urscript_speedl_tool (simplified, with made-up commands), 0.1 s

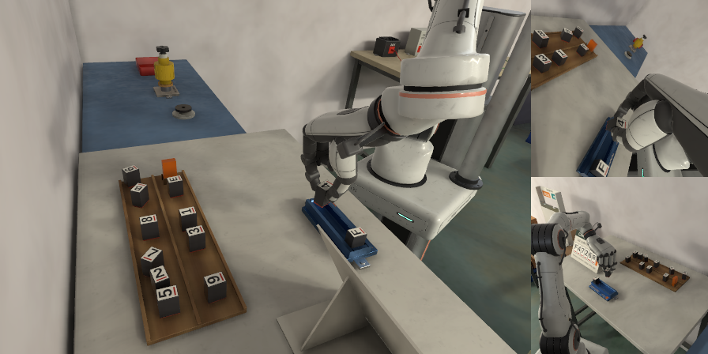R 134 356 522, 7 99 15, -53 -9 84, 4, tips 16 50 175, 24 86 177, 9 64 89, -14 61 79, -31 59 72. Base. Camera 1316, 4 54 84, 100 -7 0

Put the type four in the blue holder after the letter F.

speedl(in_tool([-0.056, -0.004, 0.041, 0.20, -0.04, 0.73]), a=5)
rq_move(255)
set_thumb([0.000, 0.000, 0.000])
set_index([0.000, 0.000, 0.000])
set_middle([0.000, 0.000, 0.000])
set_ring([0.000, 0.000, 0.000])
set_little([0.000, 0.000, 0.000])
set_base([0.000, 0.000, 0.00])
